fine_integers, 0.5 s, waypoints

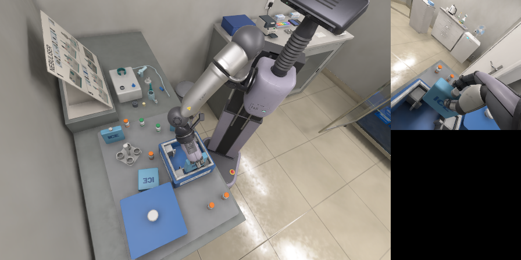R 446 -194 177, -13 15 -98, 72 69 1, 21, tips 13 23 104, 20 56 105, 5 56 105, -9 36 47. Base. Camera 738 -199 806, -55 -5 -83, -31 94 15
44565,-19413,17727,-11552,-27227,-1253,2092,1312,2251,10441,2029,5581,10518,514,5625,10518,-867,3564,4673,0,0,0

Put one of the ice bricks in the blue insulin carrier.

44635,-19512,11560,-11610,-27307,-1231,666,1540,4065,9905,1898,4718,10305,540,4877,10261,-863,3473,4748,-6,4,2
